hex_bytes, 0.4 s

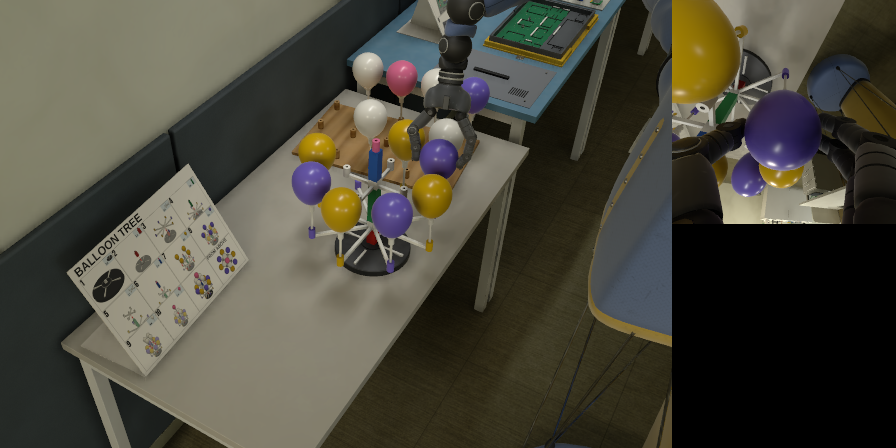R 245 1122 1495, -10 91 -41, 97 0 -24, 85, tips 0 -56 176, 15 52 178, -15 51 178. Base. Camera 2138, 0 67 74, 100 1 0

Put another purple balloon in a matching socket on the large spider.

8527FE89A800800800899800800800800800800800800800800800800
